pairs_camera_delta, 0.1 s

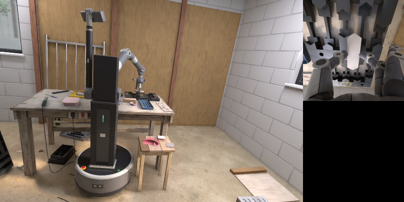R -166 -146 2265, -11 96 27, -18 -29 94, 32, tips 0 -29 175, 30 108 170, 0 26 178, -30 95 176. Base. Camera 600, 11 -95 -28

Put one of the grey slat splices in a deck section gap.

position x=+49 y=-1 z=+23 rotation rx=+0.4 ry=+0.2 rz=-0.2 grip=-15 thumb thumb_x=+0 thumb_y=+13 thumb_z=-4 index index_x=+0 index_y=+0 index_z=+0 middle middle_x=+0 middle_y=-20 middle_z=-7 ring ring_x=+0 ring_y=+0 ring_z=+0 | base forward=+0 left=+0 turn_left=+0.0
